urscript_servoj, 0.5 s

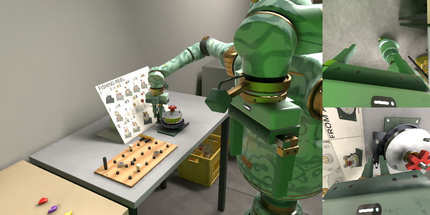R joints 79 100 -100 97 -111 75 101, 286 -597 72, 0 0 -100, -82 58 0, 19. L joints -3 132 18 105 164 -102 55, 390 372 401, 0 0 -100, 0 -100 0, 110. Torso joints 366. Base. Camera 639 707 670, -25 -89 -38, -96 29 -4
servoj([1.3765, 1.7456, -1.7395, 1.6972, -1.9450, 1.3088, 1.7666]) # right
rq_move(212) # right
servoj([-0.0571, 2.3105, 0.3187, 1.8301, 2.8558, -1.7830, 0.9618]) # left
rq_move(0) # left
set_torso([0.366])
set_base([0.000, 0.000, 0.0000])

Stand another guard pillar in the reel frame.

servoj([1.3837, 1.7971, -1.6141, 1.7507, -1.9921, 1.4739, 1.7090]) # right
set_base([0.000, 0.000, -0.0001])
